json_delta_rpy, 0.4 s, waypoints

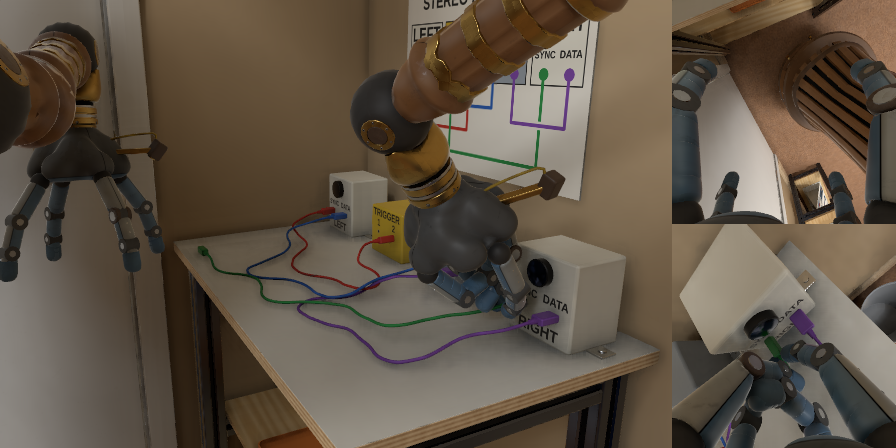R 604 -242 846, 54 -17 -82, -78 26 -57, 0, tips 0 19 151, 10 -2 178, 0 -24 109, -11 -1 179. L 313 247 861, -7 -15 -99, 11 -98 14, 195, tips 0 110 179, 110 0 179, 0 -110 179, -110 0 179. Base. Camera 0 -575 1127, 68 69 -26, 71 -70 0

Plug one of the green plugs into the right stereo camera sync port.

{"right": {"position": {"x": -0.8, "y": -0.8, "z": 1.8}, "rotation": {"roll": -0.4, "pitch": -0.1, "yaw": -0.3}, "thumb": {"thumb_x": 0.0, "thumb_y": 4.1, "thumb_z": -4.6}, "index": {"index_x": -12.9, "index_y": -3.9, "index_z": -7.8}, "middle": {"middle_x": 0.0, "middle_y": -2.2, "middle_z": 4.6}, "ring": {"ring_x": 13.2, "ring_y": -5.6, "ring_z": -7.9}}, "left": {"position": {"x": -0.5, "y": 0.7, "z": 0.4}}, "base": {"forward": -0.1, "left": 0.0, "turn_left": 0.0}}
